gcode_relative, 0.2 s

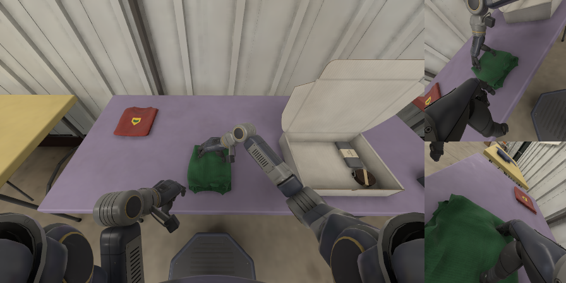R 487 1 21, 1 1 -100, 25 97 2, 96, tips 15 -9 123, 21 108 123, 4 106 126, -12 107 122, -28 104 102. L 257 124 95, -14 -1 -99, -90 43 12, 48, tips 15 -4 124, 15 -89 125, 6 -44 74, -10 -40 66, -22 -39 60. Base. Camera 107 0 641, 61 0 -79, 0 -100 0

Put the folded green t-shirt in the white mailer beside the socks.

T1 M100 (index) 1.3 -1.1 0.0
T2 G91 G1 X0.0 Y0.0 Z0.0 A0.0 B0.0 C0.0 S47.6
M100 (base) -7.0 0.0 0.0
